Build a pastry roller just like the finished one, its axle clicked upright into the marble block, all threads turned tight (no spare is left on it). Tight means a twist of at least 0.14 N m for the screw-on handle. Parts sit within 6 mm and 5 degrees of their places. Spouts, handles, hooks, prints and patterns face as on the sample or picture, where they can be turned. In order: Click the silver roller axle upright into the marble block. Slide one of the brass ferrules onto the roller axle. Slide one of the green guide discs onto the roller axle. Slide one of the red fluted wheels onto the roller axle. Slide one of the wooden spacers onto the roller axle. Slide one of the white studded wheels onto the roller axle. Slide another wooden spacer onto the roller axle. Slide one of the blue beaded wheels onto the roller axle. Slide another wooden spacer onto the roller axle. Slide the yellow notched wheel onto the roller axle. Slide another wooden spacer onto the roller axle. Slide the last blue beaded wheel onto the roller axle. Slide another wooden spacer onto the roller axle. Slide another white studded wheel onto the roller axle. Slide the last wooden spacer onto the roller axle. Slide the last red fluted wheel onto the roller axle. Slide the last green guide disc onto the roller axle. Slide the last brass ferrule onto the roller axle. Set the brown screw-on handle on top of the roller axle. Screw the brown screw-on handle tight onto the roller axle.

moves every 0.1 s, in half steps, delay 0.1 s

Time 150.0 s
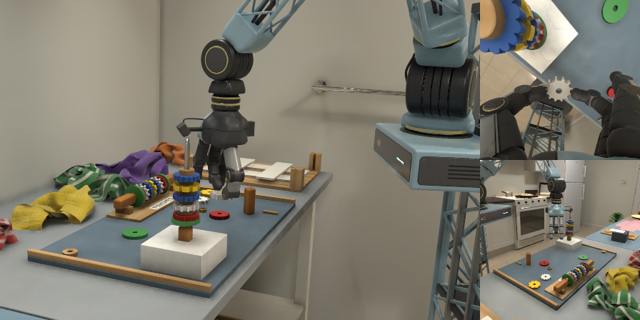C512 R492577537500600500467500594041t500465658i530599675m500529660r470599675e567428505

R471398466500534500500e554490482
R471400468500536498500i500499500r500498501e546494481
R471400466500536498500e540498482
R471402464500534500500i500498500e534500485
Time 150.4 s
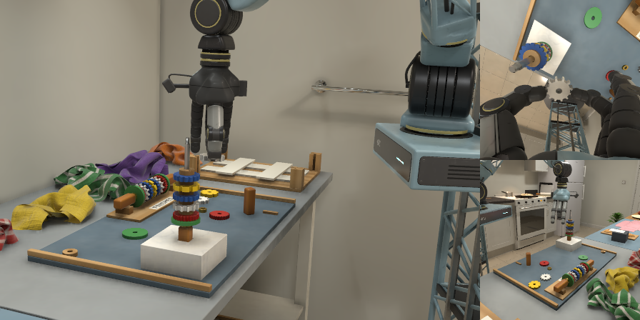C512 R487556530500600500493500600041t500465658i530596676m500529660r470597676e579425502

R468412462500534500500e524506481
R466432458500532500500
R464470457500526498500
R466504460500520498500
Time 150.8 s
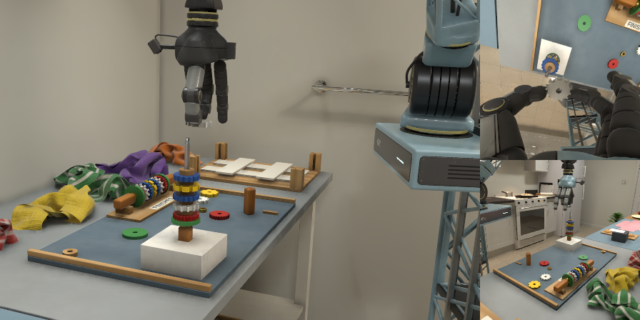C512 R480539522499600500517500599041t500465658i530594676m500529660r470596676e585426498

R476524473500512500500
R490524487
R498512498
hold
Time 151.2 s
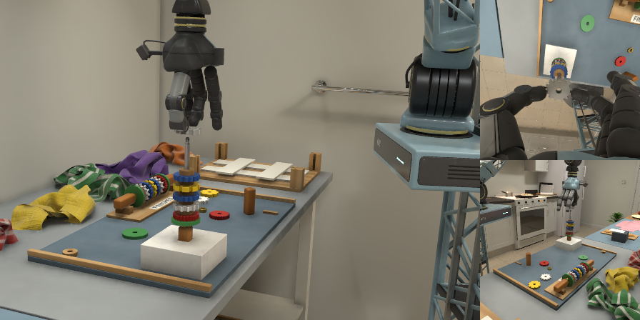C512 R476543517500600501524499597041t500465658i530594676m500529660r470596676e581431493

R500502500
hold
hold
hold
hold
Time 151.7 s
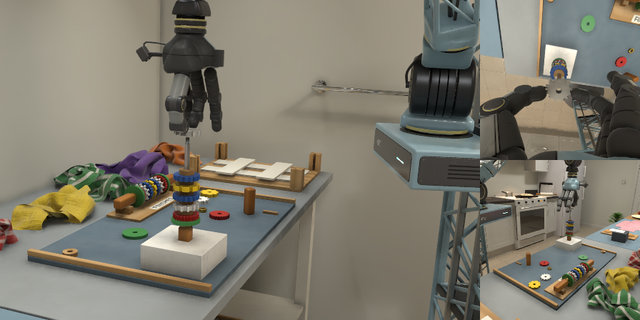C512 R476543517500600500524500597041t500465658i530594676m500529660r470596676e581431493

R498506500
R498516500
R500524500
R500528500
R500536502500494500500e486514490
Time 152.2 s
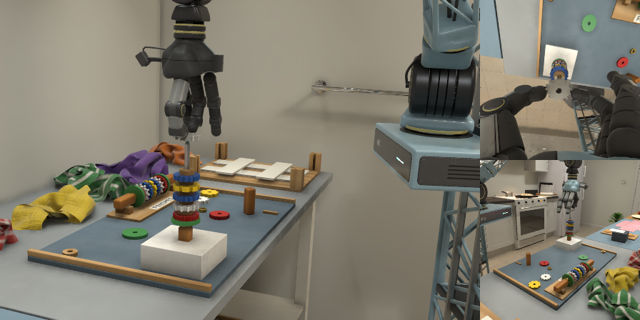C512 R476546517500600500524500597041t500465658i530594676m500529660r470596676e579432492

R500542502500488500500e485514492
R500542500500484500500
R500536500500482500500
R500530500500488500500
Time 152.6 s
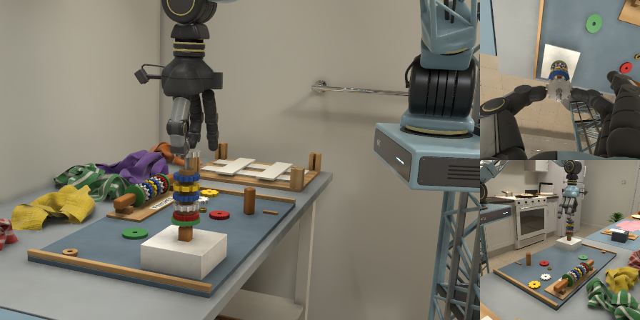C512 R476555517500600500516500599041t500465658i530594676m500529660r470596676e576435491

R500522500
R500510502
R500504502
R500500500
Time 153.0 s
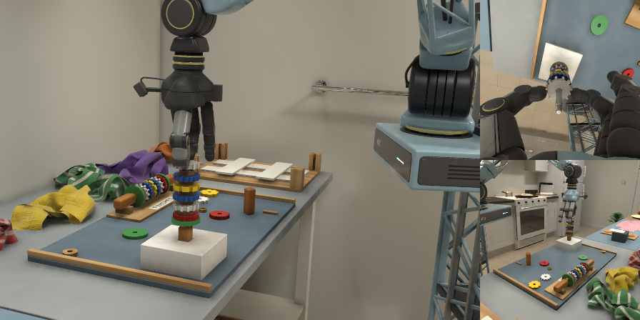C512 R476560517500600500511500599041t500465658i530594676m500529660r470596676e574436491

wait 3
Rt500502499m500496499
R500498500t500501500m500499500
Rt500499501m500501500
R496496501t500499502
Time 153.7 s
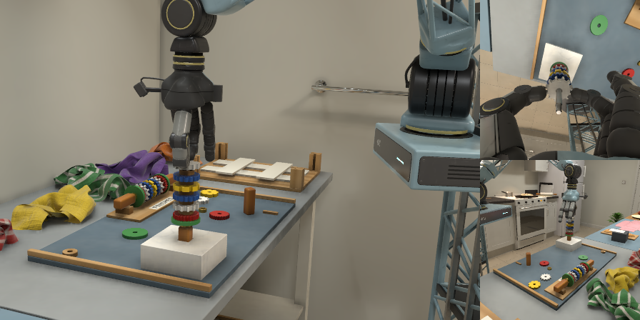C512 R476560517500600500511500599041t500465658i530594676m500529660r470596676e574436491

R480492503t500498503m500502500
R460488506t500495507i500514493m500508504r500514492
R441488508500504500500t500496506i500520489m500508505r500517490e457524498
R430494508500512500500t500498503r500516490e449534495
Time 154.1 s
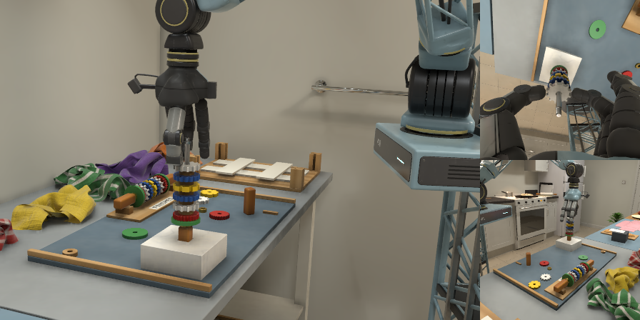C512 R471558518500600500511500599047t500462661i530597675m500532661r470598675e571437491

R436510505500522500500t500500499i500515490r500516489e448542491
R448528503498530502500t500500499i500512491r500513490e452546487
R456538502498536502500i500509493
R458540502500538502500
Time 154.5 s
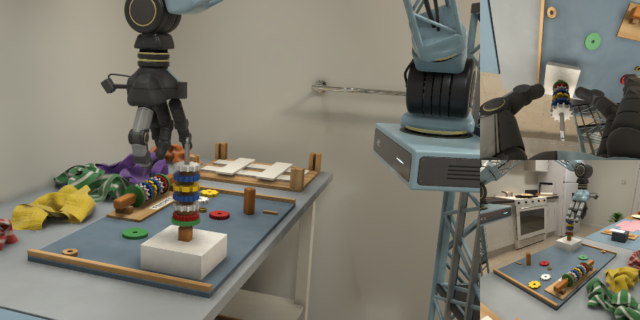C512 R458560519501600500526499597055t500460664i530619662m500538665r470621660e560446489

R456540504500536500500i500503498r500504496
R458540502498536500500
R458540502498536502500
R458540502500536502500
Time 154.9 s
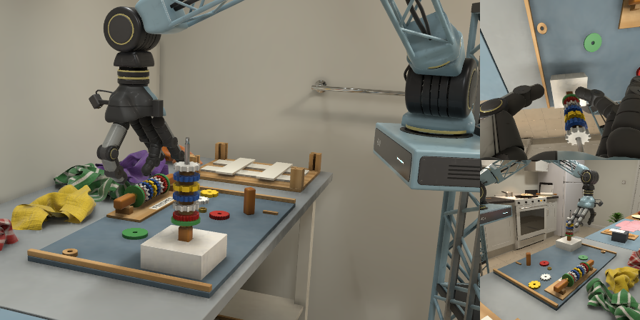C512 R449569519501600500552499586055t500460664i530624657m500538665r470622660e551457486

R458540502500536502500i500502498r500503497e464556491
R458540504500536502500
R458540502500536502500
R458540502498538502500
